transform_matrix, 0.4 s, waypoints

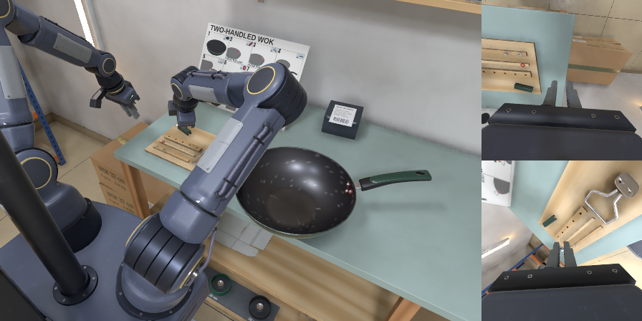R 490 108 131, 28 43 -86, -64 -58 -50, 8. L 476 309 101, 31 0 -95, 2 100 1, 18. Base. Camera -159 -480 746, 64 37 -67, 50 -86 0
right matrix: 0.714 -0.642 0.278 0.490 -0.691 -0.581 0.430 0.108 -0.114 -0.499 -0.859 0.131; gripper: 0.008
left matrix: -0.952 0.017 0.306 0.476 0.018 1.000 0.000 0.309 -0.306 0.006 -0.952 0.101; gripper: 0.018
base: 0.000 0.000 0.000

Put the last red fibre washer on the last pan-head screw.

right matrix: 0.503 -0.849 0.163 0.475 -0.671 -0.265 0.693 0.055 -0.545 -0.458 -0.702 0.158; gripper: 0.006
left matrix: -0.952 0.017 0.305 0.487 0.018 1.000 -0.002 0.213 -0.305 0.003 -0.952 0.093
